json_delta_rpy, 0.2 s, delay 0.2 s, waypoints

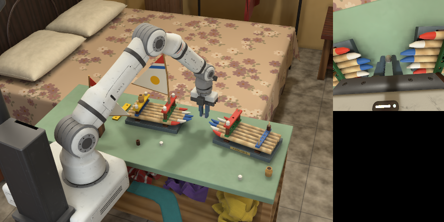R 651 -184 76, 1 0 -100, -1 -100 0, 16. Camera -648 -779 1154, 69 42 -59, 48 -87 -6

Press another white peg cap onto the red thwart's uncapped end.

{"arm": {"position": {"x": 11.5, "y": -41.6, "z": 42.5}, "rotation": {"roll": -0.4, "pitch": 0.1, "yaw": 0.0}, "grip": 0.00}}
